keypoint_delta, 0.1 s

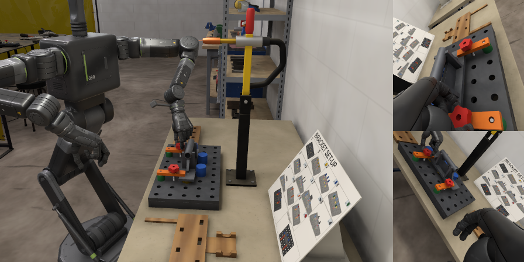R -332 499 927, 0 100 0, 93 0 36, 42, tips 15 18 124, 24 75 125, 6 75 125, -10 40 66, -22 39 59. L -71 613 1306, 0 100 -1, -38 1 93, 16, tips 21 -26 124, 15 -70 125, 6 -45 63, -10 -43 56, -22 -42 51. Base. Camera 670, 0 39 92, 100 0 0

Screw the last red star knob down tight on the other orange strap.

R500500500t500500500m500500500r500500500l500500500 L504500502508499486493500512t488478492i504526491m500500500r500501500l500500500 B500500500
